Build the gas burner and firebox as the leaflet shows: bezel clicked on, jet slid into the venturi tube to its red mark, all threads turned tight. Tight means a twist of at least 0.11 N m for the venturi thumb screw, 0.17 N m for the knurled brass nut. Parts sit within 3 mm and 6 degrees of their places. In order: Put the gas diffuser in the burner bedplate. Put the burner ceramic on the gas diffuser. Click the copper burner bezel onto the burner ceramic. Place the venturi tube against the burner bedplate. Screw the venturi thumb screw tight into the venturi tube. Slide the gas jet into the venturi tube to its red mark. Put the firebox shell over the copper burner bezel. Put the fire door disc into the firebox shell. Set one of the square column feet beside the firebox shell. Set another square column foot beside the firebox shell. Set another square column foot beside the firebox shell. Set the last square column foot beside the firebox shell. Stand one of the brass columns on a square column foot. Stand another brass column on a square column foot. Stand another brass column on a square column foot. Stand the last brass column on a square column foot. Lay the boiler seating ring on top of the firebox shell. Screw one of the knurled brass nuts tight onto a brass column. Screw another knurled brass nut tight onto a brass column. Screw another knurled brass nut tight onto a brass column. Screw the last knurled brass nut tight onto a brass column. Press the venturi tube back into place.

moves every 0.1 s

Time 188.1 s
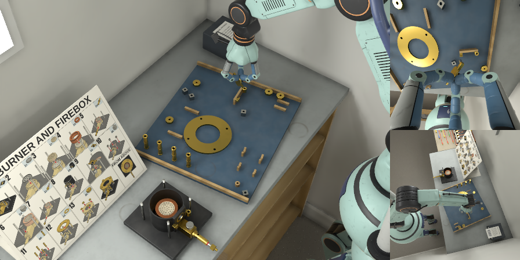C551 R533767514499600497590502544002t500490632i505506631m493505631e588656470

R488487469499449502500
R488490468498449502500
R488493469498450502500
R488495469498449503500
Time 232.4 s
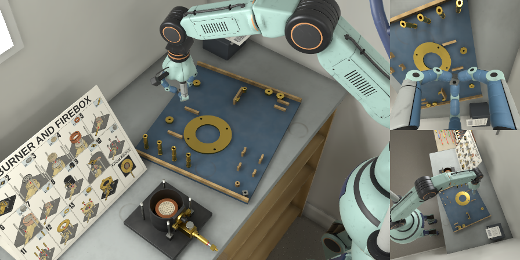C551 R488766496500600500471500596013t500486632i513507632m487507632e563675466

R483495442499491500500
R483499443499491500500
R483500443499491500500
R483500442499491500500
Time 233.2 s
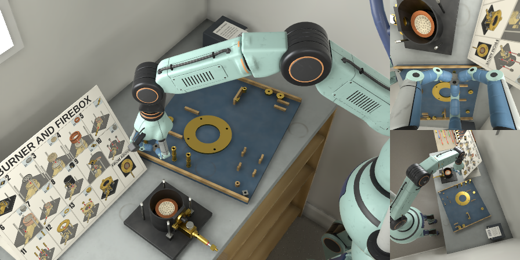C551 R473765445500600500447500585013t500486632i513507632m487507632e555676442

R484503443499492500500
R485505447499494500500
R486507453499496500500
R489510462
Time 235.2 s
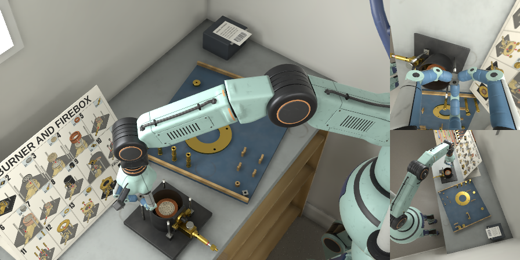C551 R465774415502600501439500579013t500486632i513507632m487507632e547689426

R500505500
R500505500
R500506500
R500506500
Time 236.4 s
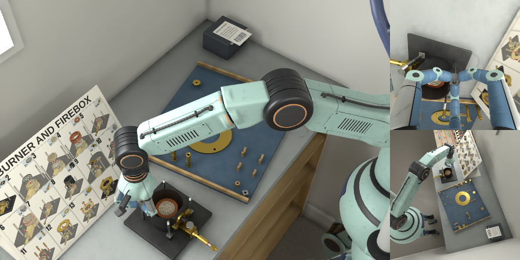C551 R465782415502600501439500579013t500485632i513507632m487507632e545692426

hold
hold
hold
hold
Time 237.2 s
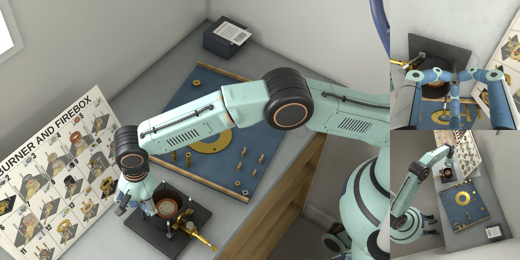C551 R465781415502600501439500579013t500485632i513507632m487507632e546692426

R501501500
R500501500
R499501500
hold
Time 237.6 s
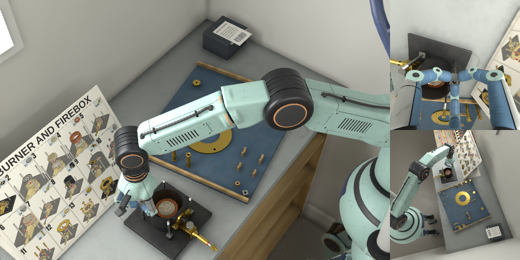C551 R465781415502600501439500579013t500485632i513507632m487507632e546692426

R499500500
hold
R501500500
hold
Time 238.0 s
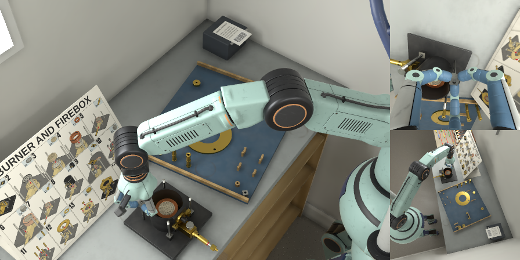C551 R465781415502600501439500579013t500485632i513507632m487506632e546692426

hold
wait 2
R500501500
R500502500
R500503500
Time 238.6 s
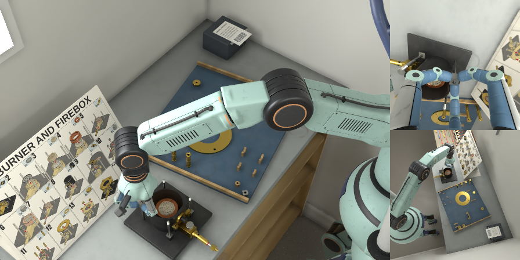C551 R465782415502600501439500579013t500485632i513507632m487506632e545692426

R500503500t500506496i492495495m509497494
hold
hold
hold
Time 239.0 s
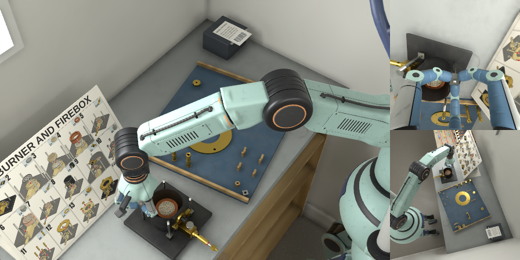C551 R465783415502600501439500579013t500485632i514507632m488507632e545693426

hold
hold
R500506500
R500513500
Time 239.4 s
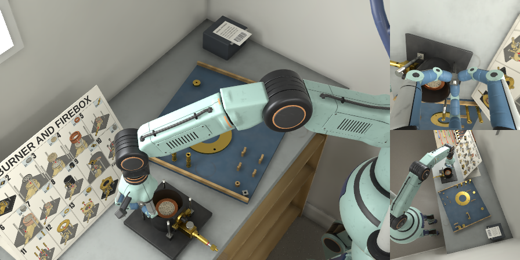C551 R465784415502600501439500579013t500485632i514507632m488507632e545693426

R500517500
R500518500
R500518500
R500519500
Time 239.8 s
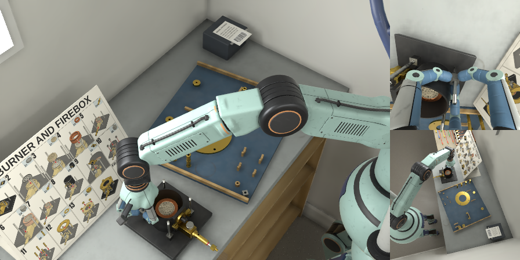C551 R465792415502600501439500579013t500485632i514507632m488507632e544697426

R500518500
R501517500
R501514500
R500510500
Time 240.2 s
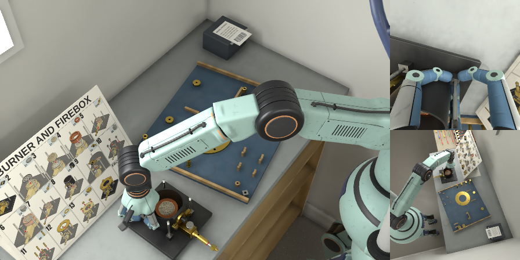C551 R465799415502600501439500579013t500486632i514507632m488507632e542701425

R500506500
Rt500504497i494496496m506497495
Rt500501499i498499499m502499499
Rt500499500i501500500m499500500
Rt500497500i503502500m497502500
Rt500496500m497502500
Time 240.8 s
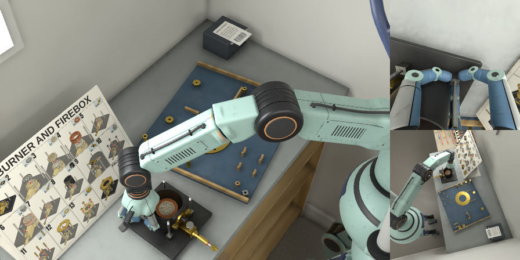C551 R465800415502600501439500579015t500485632i515507632m487508632e542701425

hold
hold
hold
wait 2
R500492500
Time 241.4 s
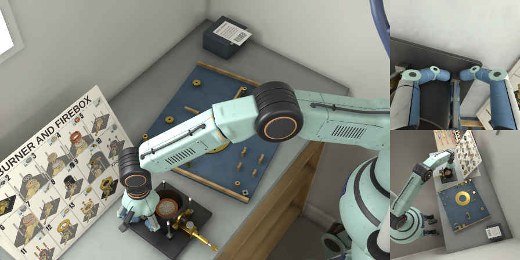C551 R465800415502600501439500579021t500481632i517509632m484509632e542701425

R500483500
R500473500
R500464500
R500453500
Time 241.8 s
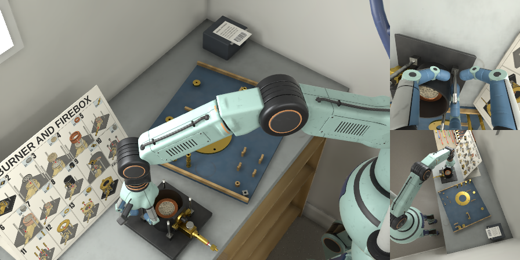C551 R465789415501600501439500579021t500481632i517509632m484509632e544695426

R504448501500501500500t500497500i502502500m497501500
R520456506500506500500
R539470511500511500500
R551482515500515500500t500499501m499501501
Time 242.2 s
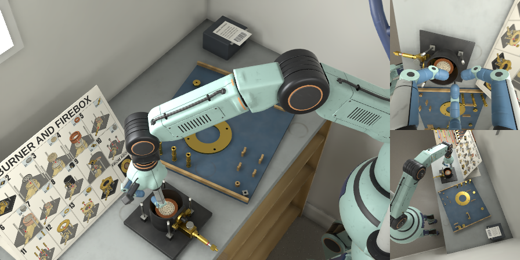C551 R474770418501600501446500584027t500478632i518510632m482510632e554677428

R555491516500517500500
R556496516500518499500
R557498516500518499500
R557502516499518500500
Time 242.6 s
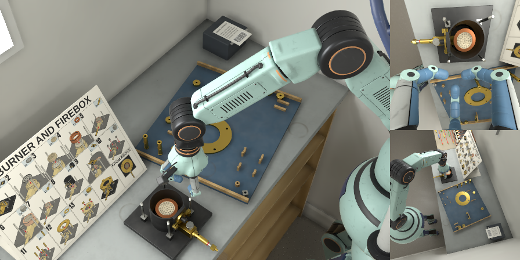C551 R498768425500600501470499595028t500478633i519510632m481511633e571659433

R557505516499519500500
R556512516500518499500
R551519514500516499500
R541526512500513499500
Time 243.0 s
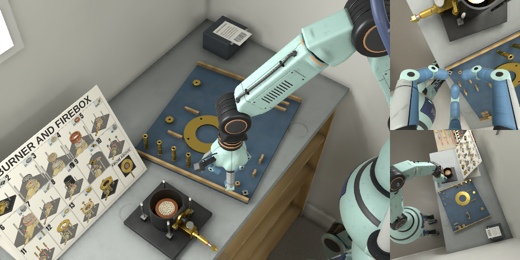C551 R523773431499600500497500600028t500478633i519510632m481511633e584649437

R532531509500509499500
R520532505500505500500
R510528503
R504521501
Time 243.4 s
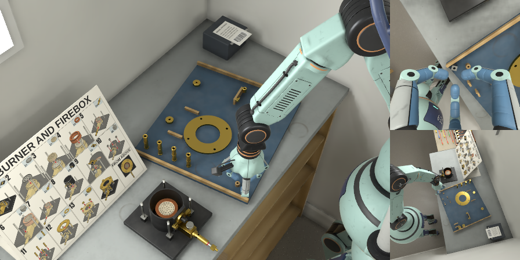C551 R533785434500600500506500600028t500478633i519510632m481511633e581652438

R501513500
R501506500
R501502500
hold
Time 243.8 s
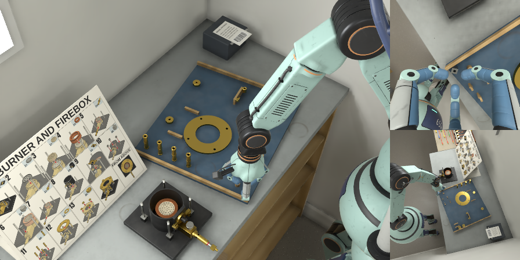C551 R533790434500600500506500600028t500478633i519510632m481511633e578653438

hold
hold
R504502505503513498500t500499500i501501501m499501500
R508505510506525497500
R509510510508528498500i501501500
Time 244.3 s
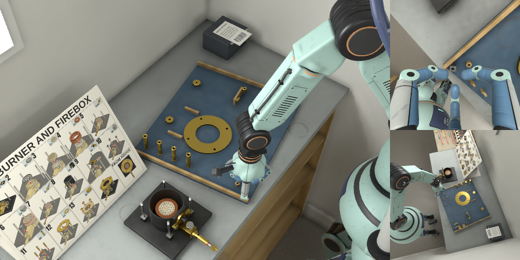C551 R535791437503600504525495597029t500477633i519511633m481511633e577654438

R507515508507525498500
R504514504504515499500
R501510502502505500500
R501505500
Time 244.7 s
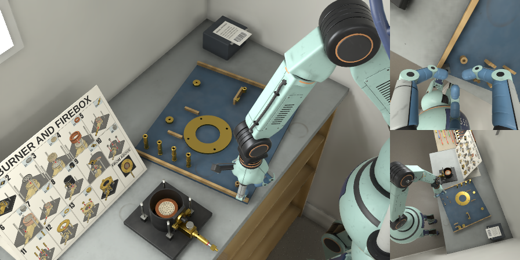C551 R537797439506599510547488588030t500477633i520511632m480512633e573657437

R500502500
hold
hold
R500502500
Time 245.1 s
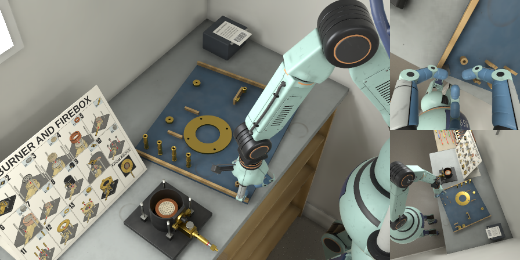C551 R537797439506599511547488588030t500477633i520512632m480512633e572658437

R500504500
R500503500
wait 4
Rt500499501
hold
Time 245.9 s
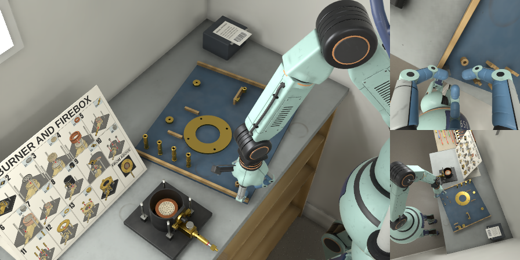C551 R537798439506599510547488588030t500478632i520512632m480512633e572658437

R502501504
R505501509
R507501513
R508501515t500499502
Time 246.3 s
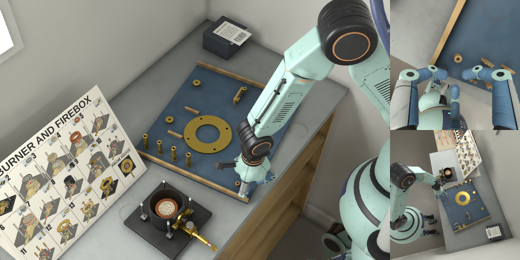C551 R539798443506599510547488588030t500477632i520512632m480512633e572658439

R508501515
R507501513
R505501510t500499501
R504501506
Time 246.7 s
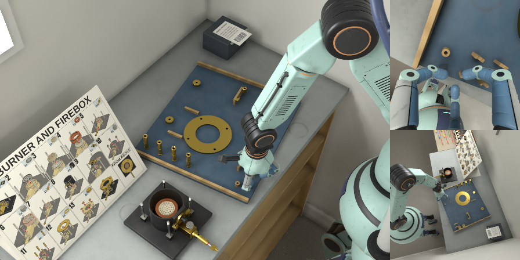C551 R542798448506599510547488588030t500477633i520512632m480512633e574657442

R502501503
hold
R500498501
R500496500
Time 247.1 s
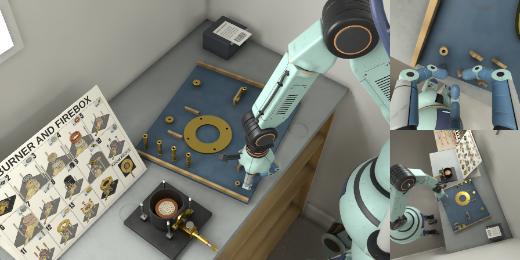C551 R542797448506599510547488588030t500476633i520512632m480512633e574656442

R500497500
Rt500501499
hold
hold
R500493500498494500500t500501500i499499500m501499500
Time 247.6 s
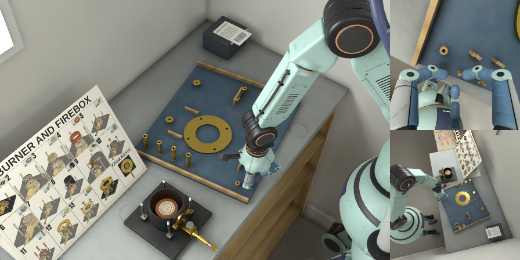C551 R542796448506599510546488588030t500477633i520512632m480512633e575656442

R500486499496487500500
R497484494494477502500
R494486490492469503500
R493492490494476502500
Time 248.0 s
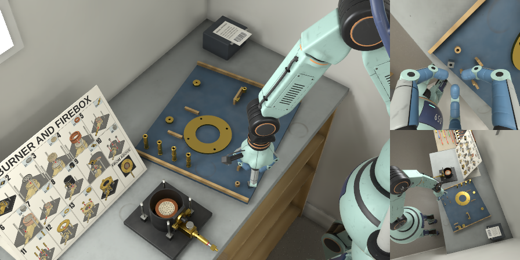C551 R540790445501600502512498599028t500478633i519511632m481511633e581652443

R495499493497489501500
R497502496
R499501498499499500500
hold
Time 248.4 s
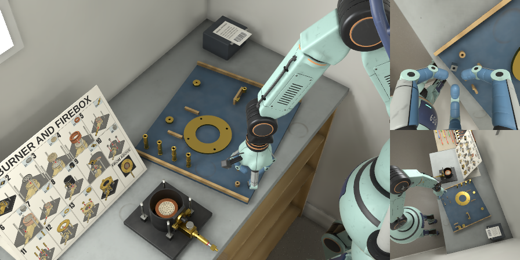C551 R539790443500600500506500600028t500478633i519511632m481511633e581652443

hold
hold
R500507499500501500500
R500515498
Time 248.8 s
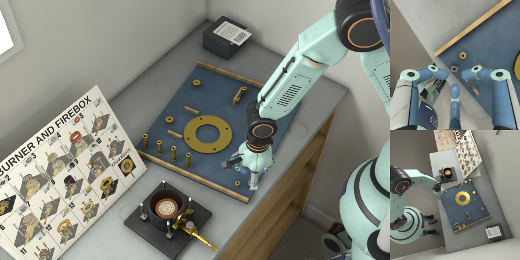C551 R539791443500600500506500600028t500478633i519511632m481511633e580652443

R500521497500501500500
R499523498
R500519499
R500512500
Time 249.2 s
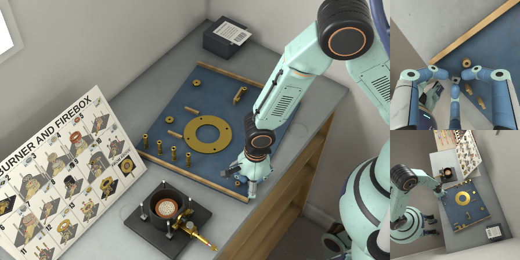C551 R539801442500600500507500600028t500478633i519511632m481511633e572658443

R500505500
hold
R500501500
Rt500504500i496498500m505497500
hold
